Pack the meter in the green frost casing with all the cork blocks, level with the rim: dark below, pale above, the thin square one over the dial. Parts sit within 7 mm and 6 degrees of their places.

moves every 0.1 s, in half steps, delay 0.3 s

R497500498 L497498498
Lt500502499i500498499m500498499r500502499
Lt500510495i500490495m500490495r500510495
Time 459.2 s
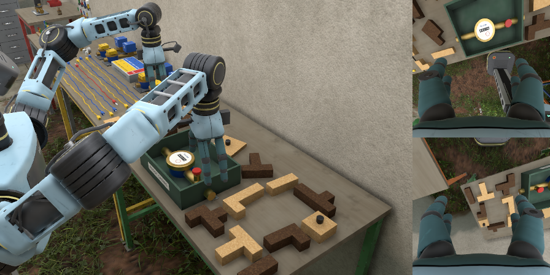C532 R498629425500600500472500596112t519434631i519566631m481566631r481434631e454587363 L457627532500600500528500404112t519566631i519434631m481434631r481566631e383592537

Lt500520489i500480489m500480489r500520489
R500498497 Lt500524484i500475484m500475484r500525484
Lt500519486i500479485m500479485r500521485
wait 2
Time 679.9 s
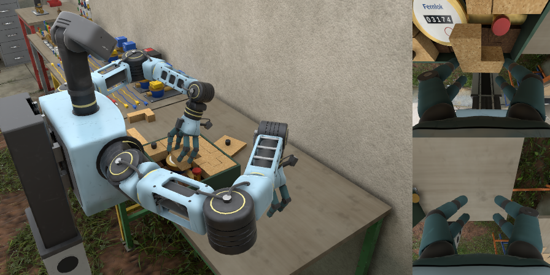C532 R538679443500600500554500416044t519469631i519530631m481530631r481469631e507624373 L475681507464590478554501416070t519543631i519457631m481466631r481534631e437625568

L498502499t500492500i500514499m500491502r500509502
Lt500494501i500510500m500487503r500513503
Lt500496500i500507500m500487502r500513502
Lt500497500i500505500m500490501r500510501
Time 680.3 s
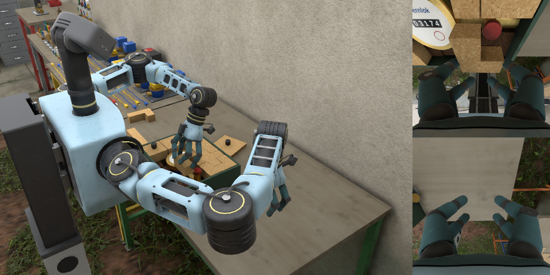C532 R538679443500600500554500416044t519469631i519530631m481530631r481469631e507624373 L476683506465591477554500416069t519543631i519457631m481480629r481520629e437626568

Li500504500m500493500r500507500
Lt500494500i500510500m500501500r500499500
L495500504t500489500i500516499m500509499r500491499
Lt500484499i500525497m500518497r500482497
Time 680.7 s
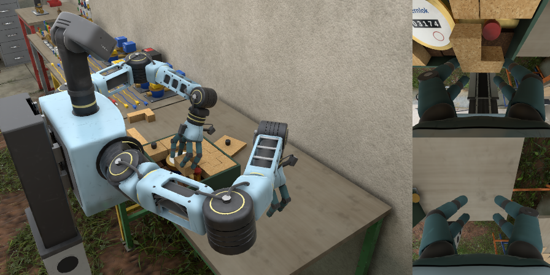C532 R538679443500600500554500416044t519469631i519530631m481530631r481469631e507624373 L476683506465591477554500416071t519544631i519457631m481467631r481533631e437626568

hold
Lt500483498m500510498r500490498
Lt500487499i500519498m500499500r500502500
Lt500490500i500515499m500492502r500508502
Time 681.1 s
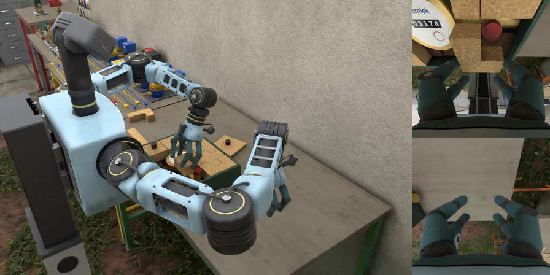C532 R538679443500600500554500416044t519469631i519530631m481530631r481469631e507624373 L476684506465591477554500416070t519542631i519457631m481472630r481528630e437626568

Lt500492500i500513499m500489502r500511502
L497514500t500494500i500510500m500489502r500510502
L497542500500500503500t500494500i500509500m500492501r500508501
L499560502t500495500i500508500m500494501r500506501
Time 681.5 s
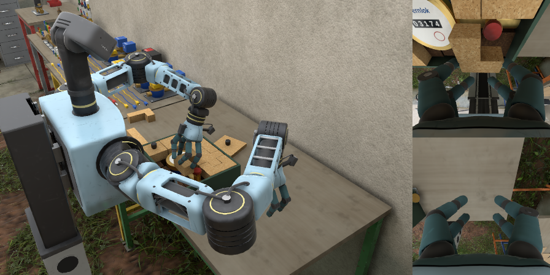C532 R538679443500600500554500416044t519469631i519530631m481530631r481469631e507624373 L476684506465591477554500416069t519542631i519456631m481478629r481522629e437626568

L500560503i500508500m500496500r500505500
L500544503t500494500i500510500m500499500r500501500
L499524502t500491500i500515499m500504499r500496499
Lt500489500i500519499m500509499r500491499
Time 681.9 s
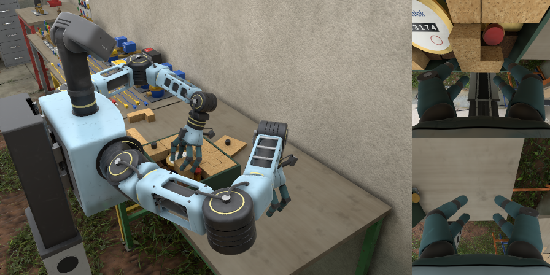C532 R538679443500600500554500416044t519469631i519530631m481530631r481469631e507624373 L476690506463590477554501416070t519542631i519456631m481467631r481532631e438630567

Lt500488499i500520498m500509498r500491498
Lt500489499i500517499m500505499r500495499
Lt500491499i500514499m500499500r500501500
Lt500510500i500493500m500490502r500510502
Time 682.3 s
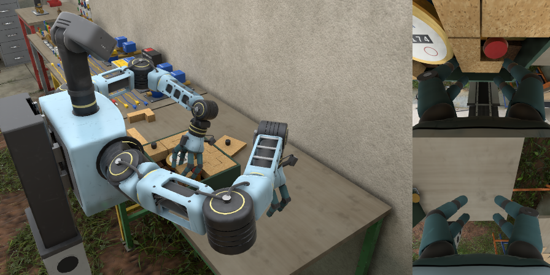C532 R538679443500600500554500416044t519469631i519530631m481530631r481469631e507624373 L476695506463590477554501416070t519542631i519456631m481471630r481529630e438631567

Lt500517499i500489500m500480501r500520501
Lt500523498i500487499m500481501r500519501
Lt500510499i500493499m500484500r500516500
Lt500496501i500501500m500490500r500510500
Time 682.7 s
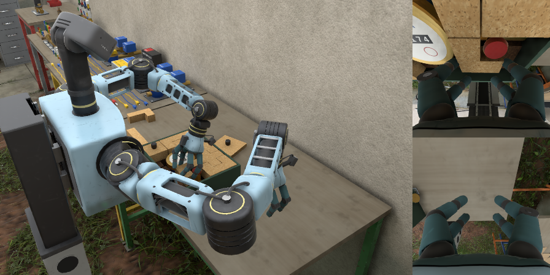C532 R538679443500600500554500416044t519469631i519530631m481530631r481469631e507624373 L476695506464590477554501416071t519543631i519456631m481472630r481528630e438631567

Lt500490501
Lt500491501i500504501
hold
hold
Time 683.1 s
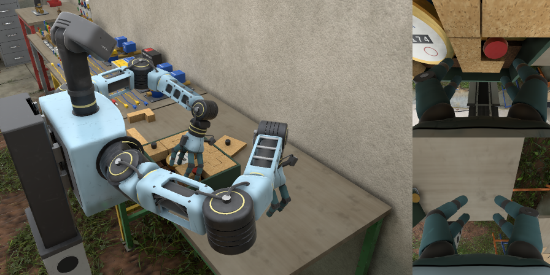C532 R538679443500600500554500416044t519469631i519530631m481530631r481469631e507624373 L476695506464590477554501416098t519559630i519446630m481453631r481547631e438631567

Li500501500
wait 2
L497466500t500497500i500503500m500504500r500496500
L497440500t500494501i500509501m500509501r500491501
L497440500t500498500i500503500m500504500r500496500
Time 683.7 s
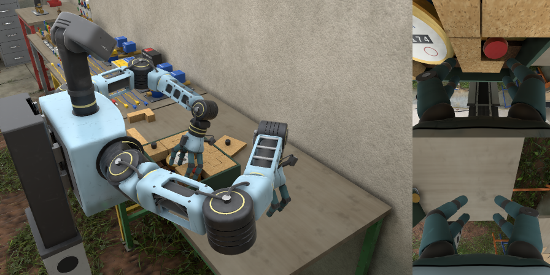C532 R538679443500600500554500416044t519469631i519530631m481530631r481469631e507624373 L476695506464590477554501416085t519551631i519450631m481450631r481550631e438631567

L497464500t500501500i500498500m500498500r500502500
hold
hold
hold
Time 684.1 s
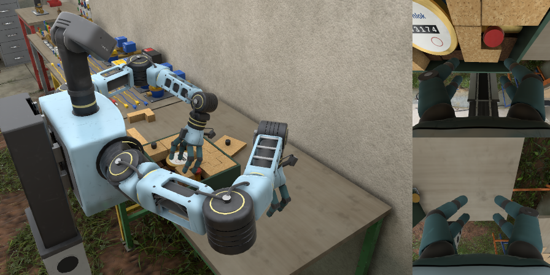C532 R538679443500600500554500416044t519469631i519530631m481530631r481469631e507624373 L476687506464590477554501416077t519547631i519454632m481455632r481545632e438628567

hold
L480500533510480503500t500489500i500511500m500511500r500489500
L464498570522456504500
L444496613532432507500t500489500m500511500r500489500
L432496637537416508500t500490500i500510500m500511500r500489500e381468570
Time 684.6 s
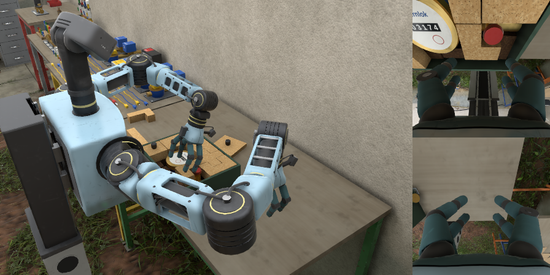C532 R538679443500600500554500416044t519469631i519530631m481530631r481469631e507624373 L476686506464590477554501416082t519549631i519451632m481451631r481549631e438628567

L424496651540408508500t500495500i500504500m500505500r500495500e364472565
L422498654540404508500t500495500i500504500m500505500r500495500e359478553
L422500654538402506500t500499499i500501499m500501499r500499499e356492540
L422502654538400506500t500494499i500508499m500508499r500492499e355500528
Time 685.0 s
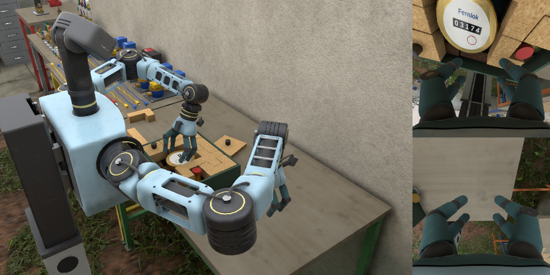C532 R538679443500600500554500416044t519469631i519530631m481530631r481469631e507624373 L469686521468592480578513438059t519536631i519462632m481463632r481537632e425624576

L421504656536400505500t500499500i500504500m500502500r500498500e361506514
L421508656534398506500t500495499i500507499m500507499r500493499
L421512656530398503500t500502500i500500501m500499500r500501500
L422518654529398502500i500499500m500498500
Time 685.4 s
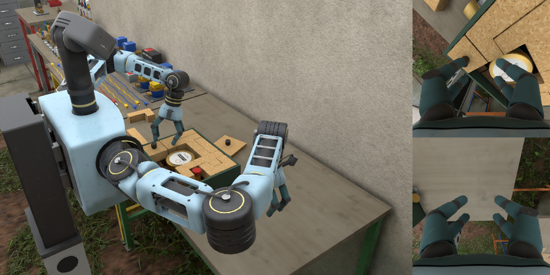C532 R538679443500600500554500416044t519469631i519530631m481530631r481469631e507624373 L456686550476596484597524501047t519530631i519467631m481469631r481531631e394622585

L422520654527398501500
L422522654527398501500
L422522654526398499500m500499500r500501500
L422522654524398498500
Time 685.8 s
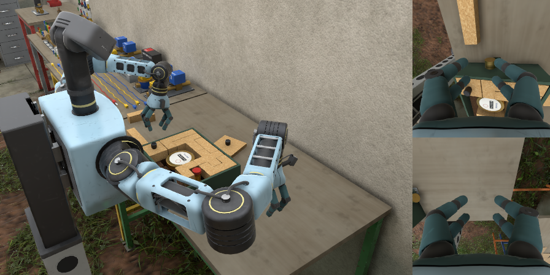C532 R538678443500600500554500416044t519469631i519530631m481530631r481469631e507624373 L443688576483598488579521558045t519531631i519469631m481470631r481530631e374627583

L421522656521396496500
L421522656519396495500
L422520654518396493500
L424520648516400492500
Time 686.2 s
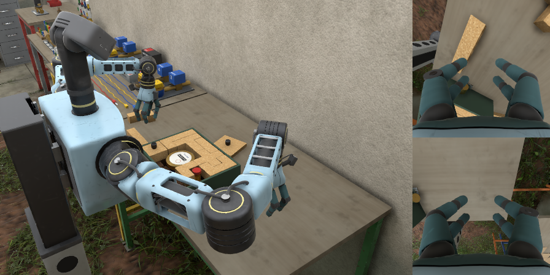C532 R538678443500600500554500416044t519469631i519530631m481530631r481469631e507624373 L433691598489599492540512591047t519531631i519468631m481469631r481531631e366630580

L437516625513416493500
L450512598512434494500
L468506561508458496500
L480504535506474499500
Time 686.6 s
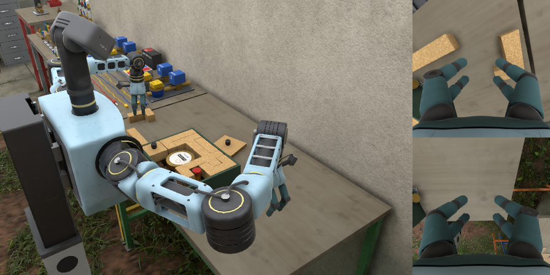C532 R538678443500600500554500416044t519469631i519530631m481530631r481469631e507624373 L420695623496600496483503598047t519531631i519468631m481469631r481531631e362632579

L491500515
hold
hold
hold
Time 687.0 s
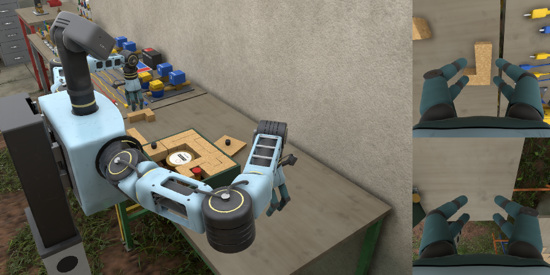C532 R538678443500600500554500416044t519469631i519530631m481530631r481469631e507624373 L414697637500600499454500589047t519531631i519468631m481469631r481531631e364632579

hold
hold
hold
L501498496
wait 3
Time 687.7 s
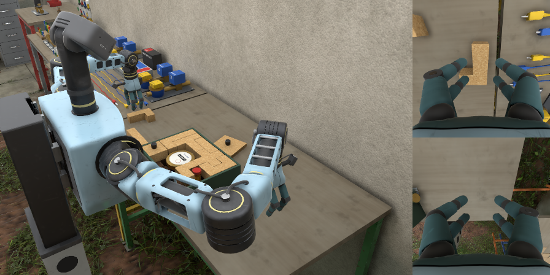C532 R538678443500600500554500416044t519469631i519530631m481530631r481469631e507624373 L413697638499600500452499588047t519531631i519468631m481469631r481531631e364632580

hold
L502524497500500497500
L502550497
L502564497
L501556498
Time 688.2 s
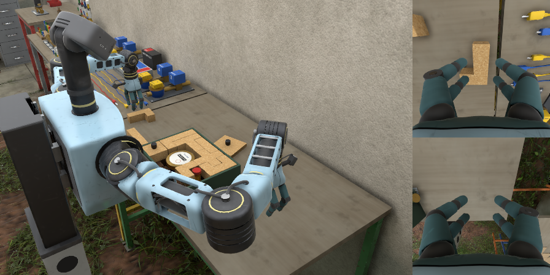C532 R538678443500600500554500416044t519469631i519530631m481530631r481469631e507624373 L414698637500600500452500588047t519531631i519468631m481469631r481531631e364632580

L498536499
hold
hold
hold
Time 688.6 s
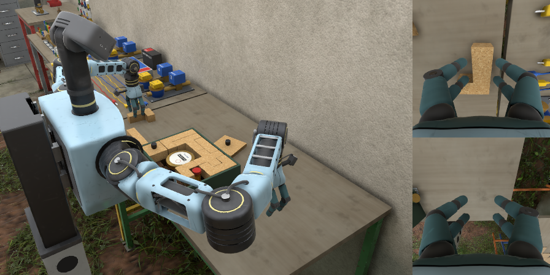C532 R538678443500600500554500416044t519469631i519530631m481530631r481469631e507624373 L414708637500600500452500588047t519531631i519468631m481469631r481531631e366633580

hold
Lt500496500i500505500m500505500r500495500
hold
Lt500496500i500505500m500505500
Lt500496500i500505500m500505500r500495500
Lt500496500i500505500m500505500r500495500
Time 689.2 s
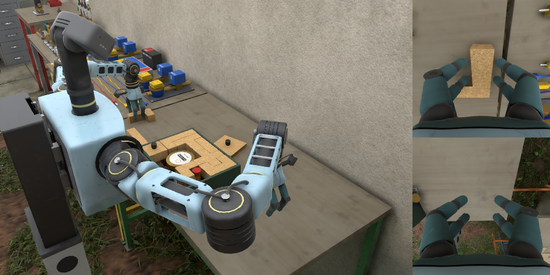C532 R538678443500600500554500416044t519469631i519530631m481530631r481469631e507624373 L414708637500600500452500588046t519531631i519469631m481469631r481530631e366633580

Lt500496500r500496500
Lt500496499i500508498m500508498r500492498
Lt500486496i500523492m500523492r500477492
Lt500478491i500535483m500535483r500466483
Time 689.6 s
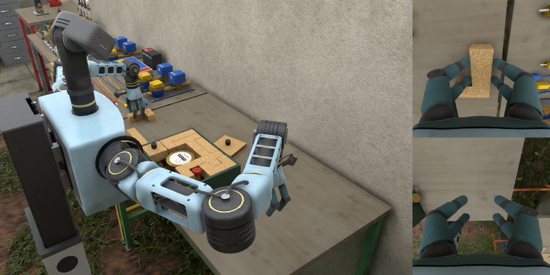C532 R538678443500600500554500416044t519469631i519530631m481530631r481469631e507624373 L414708637500600500452500588035t519526631i519475631m481475631r481525631e366633580

Lt500479492i500533485m500533485r500467485
Lt500481493i500530486m500530486r500470486
Lt500483494i500529487m500529487r500471488
Li500528488m500528488r500472488
Lt500484494
hold
Lt500484495i500527489m500527489r500473489
L500492497i500528488m500528488r500472488
L501462496500502500500
L505428486500508500500t500483494
L525414448500530500500
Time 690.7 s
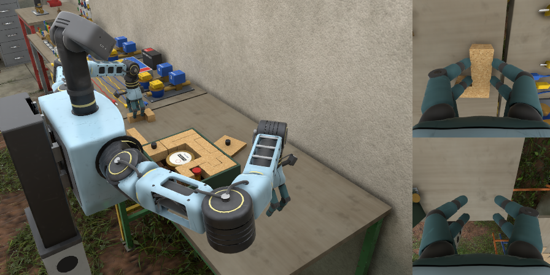C532 R538678443500600500554500416044t519469631i519530631m481530631r481469631e507624373 L414708637500600500452500588031t519524630i519477631m481477631r481523631e366633580

L546420407500556500500
L565436373500578500500
L572448356500588500500
L574456350500592500500
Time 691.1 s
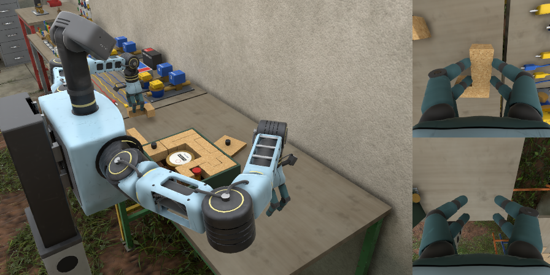C532 R538678443500600500554500416044t519469631i519530631m481530631r481469631e507624373 L416698633501600500460500592031t519524630i519477631m481477631r481523631e363632579

L574460348499594502500
L575460346499594502500
L575460346497594500500
L575462346497594500500
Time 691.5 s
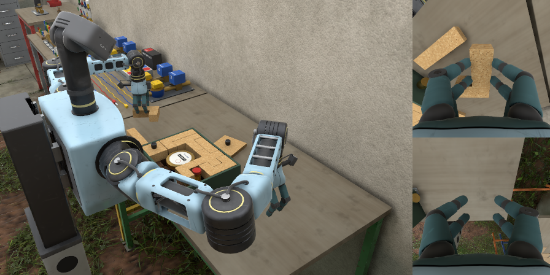C532 R538678443500600500554500416044t519469631i519530631m481530631r481469631e508624373 L430688607500600501515499599031t519524630i519477631m481477631r481523631e359632577

L577462347497594500500e566474526
L575464346497596500500e582468528
L575468346497596500500e598462527
L575480346497596500500e614462522
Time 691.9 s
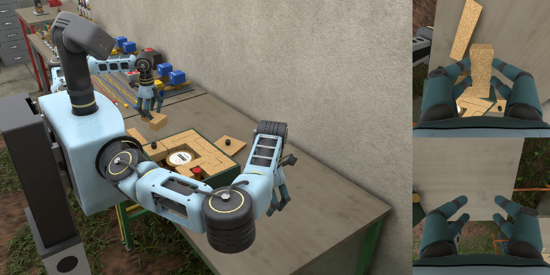C532 R538678443500600500554500416044t519469631i519530631m481530631r481469631e508624373 L441683586500600501558499582031t519524630i519477631m481477631r481523631e363631579

L577490344497596500500e633460514
L577500344497596500500e647464502
L576504342498596499500e658470488
L576508342498596499500e662476473
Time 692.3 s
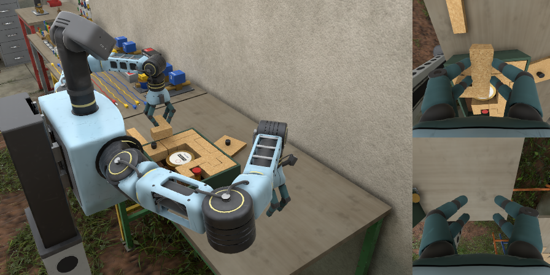C532 R538679443500600500554500416044t519469631i519530631m481530631r481469631e508624373 L454678561500600501592500540031t519524630i519477631m481477631r481523631e379625584

L576510342497596500500e664482457
L576510342497596500500
L576510342497598500500
L575512343496596499500
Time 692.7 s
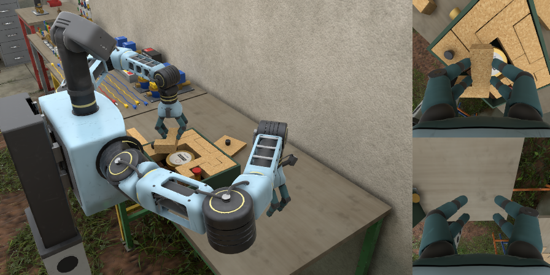C532 R538679443500600500554500416044t519469631i519530631m481530631r481469631e507624373 L467679536500600502599500486031t519524630i519477631m481477631r481523631e404619583

L573514349497592498500
L558520378497574498500
L540526412497554498500
L519526452497530498500
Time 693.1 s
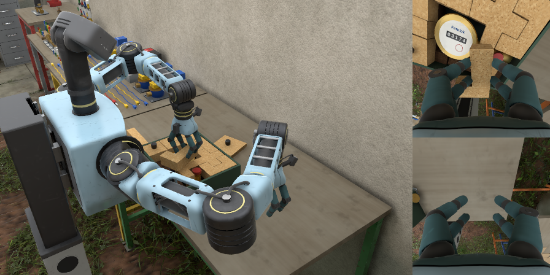C532 R538679443500600500554500416044t519469631i519530631m481530631r481469631e507624373 L481681511499600502577502437031t519524630i519477631m481477631r481523631e431618571

L507520478
L500512493
hold
hold
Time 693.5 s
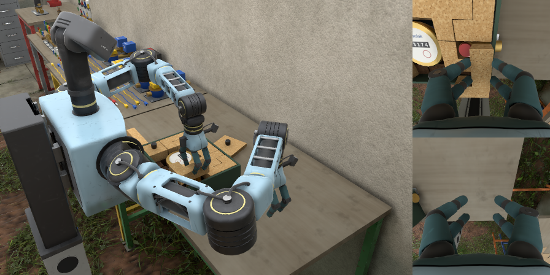C532 R538679443500600500554500416044t519469631i519530631m481530631r481469631e507624373 L488685496500600501555501416031t519524630i519477631m481477631r481523631e445621559

hold
hold
hold
hold
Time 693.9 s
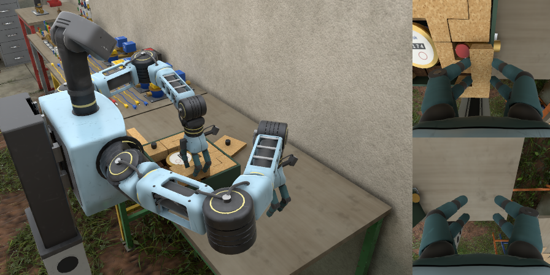C532 R538679443500600500554500416044t519469631i519530631m481530631r481469631e507624373 L488686496500600500555500416031t519524630i519477631m481477631r481523631e445622559

hold
L495500504
hold
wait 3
L498510503500500503500
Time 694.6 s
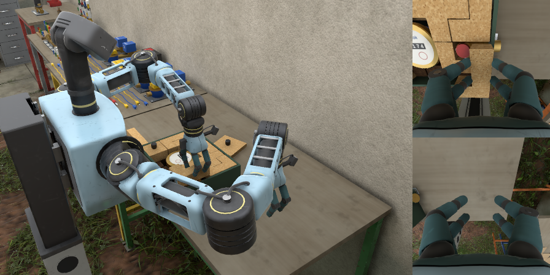C532 R538679443500600500554500416044t519469631i519530631m481530631r481469631e507624373 L487686496501600500555500416031t519524630i519477631m481477631r481523631e445622559

L498518503
L498520503
L498516503
hold
hold
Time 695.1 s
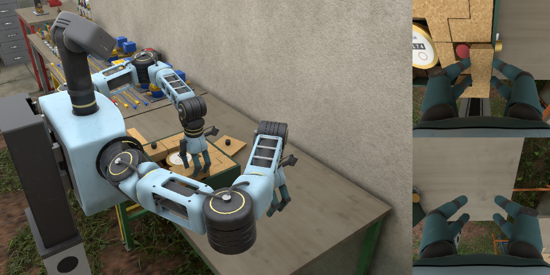C532 R538679443500600500554500416044t519469631i519530631m481530631r481469631e507624373 L487688497499600500555501416031t519524630i519477631m481477631r481523631e445623559

hold
Lt500484495
hold
hold
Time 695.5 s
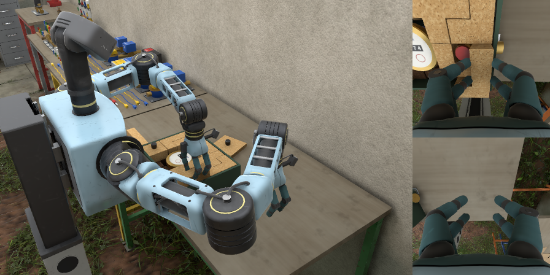C532 R538679443500600500554500416044t519469631i519530631m481530631r481469631e507624373 L487689497499600500555501416031t519524630i519477631m481477631r481523631e445624559

L497516498
L497530498497500500500
L497530498
hold
L497506500
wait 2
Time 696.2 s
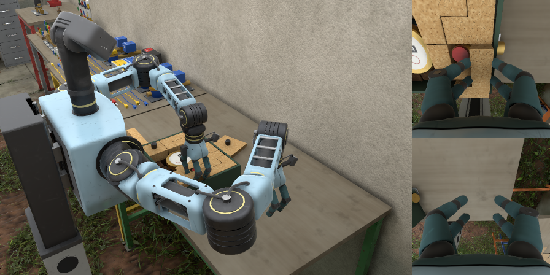C532 R538679443500600500554500416044t519469631i519530631m481530631r481469631e507624373 L487693496499600499555500416031t519524630i519477631m481477631r481523631e445626559

Lt500492498i500515495m500515495r500485495
Lt500501500i500501500m500501500r500501500
Lt500502500i500498500m500498500r500502500
Lt500504500i500496500m500496500r500504500
Li500496500m500496500
hold
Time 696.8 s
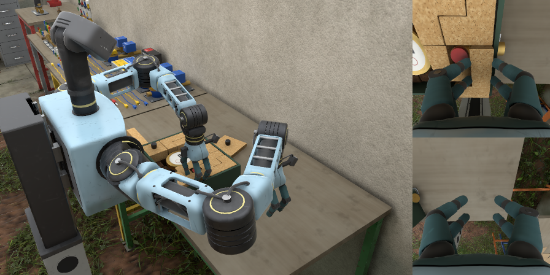C532 R538679443500600500554500416044t519469631i519530631m481530631r481469631e507624373 L488694496499600499555500416033t519525630i519476631m481476631r481525631e445626559

Li500497500m500497500
Lm500497500
Lt500499500i500498500
Li500498500
